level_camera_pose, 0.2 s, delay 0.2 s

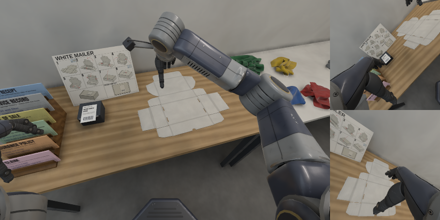R -9 358 461, 1 100 0, 0 0 100, 96, tips 15 -12 123, 21 106 124, 4 106 125, -13 107 122, -28 104 102. L -347 341 136, 1 100 0, 0 0 -100, 96, tips 15 12 123, 21 -106 124, 4 -106 125, -13 -107 122, -28 -104 102. Base. Head 0 52. Camera 1477, 0 78 62, 100 -1 0
R498590365501600500500500600096t500500500i500500500m500500500r500500500l500500500 L413585284501600500500500400096t500500500i500500500m500500500r500500500l500500500 B500500500 E500500

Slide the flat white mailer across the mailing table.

R499590366500600500500500600096 L414585284500600500500500400096 B533409552
